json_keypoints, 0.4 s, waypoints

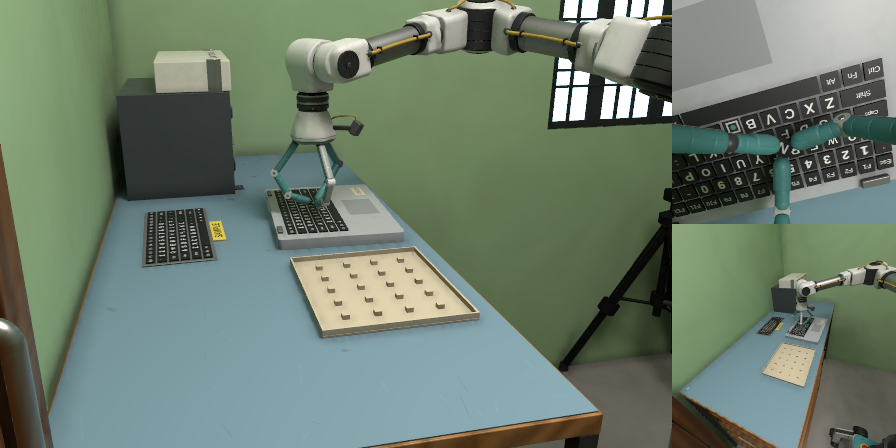R 600 -451 23, 0 1 -100, 73 68 0, 13, tips 0 -11 166, 13 6 168, -13 6 168. Base. Camera 796 733 415, -19 -93 -33, -98 20 0
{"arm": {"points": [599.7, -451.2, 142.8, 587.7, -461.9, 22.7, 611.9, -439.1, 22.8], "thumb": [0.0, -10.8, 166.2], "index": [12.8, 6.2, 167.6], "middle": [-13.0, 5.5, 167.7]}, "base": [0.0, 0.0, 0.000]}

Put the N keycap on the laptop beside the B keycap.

{"arm": {"points": [578.3, -493.4, 136.2, 576.8, -503.2, 16.2, 579.3, -483.4, 16.2], "thumb": [0.0, -9.4, 165.5], "index": [6.9, 4.1, 164.6], "middle": [-7.5, 4.1, 165.2]}, "base": [0.1, 0.0, 0.000]}
